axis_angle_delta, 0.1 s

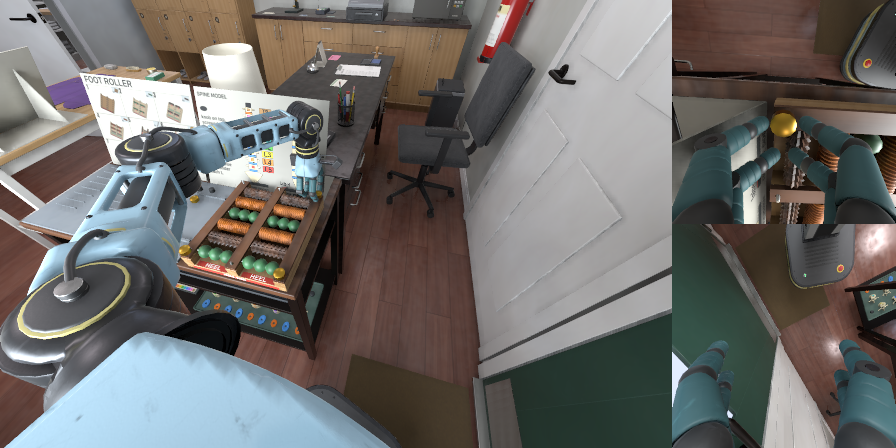R 316 -301 263, 0 0 -100, 16 99 0, 112, tips 19 -66 131, 19 66 131, -19 66 131, -19 -66 131. L 534 403 71, 0 0 -100, -93 -36 0, 30, tips 19 23 131, 19 -23 131, -19 -12 127, -19 13 128. Base. Head 33 49. Camera 118 43 548, 55 36 -75, 55 -84 0

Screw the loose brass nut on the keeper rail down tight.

right position: 0.0 0.0 0.0
left position: 0.0 0.0 0.9; rotation: 0.58 0.64 0.51 0.1; gripper: 3.3; thumb: 0.0 0.2 0.0; index: 0.0 -0.1 0.0; middle: 0.0 -1.1 0.3; ring: 0.0 1.1 0.3
base: 0.0 0.0 0.0
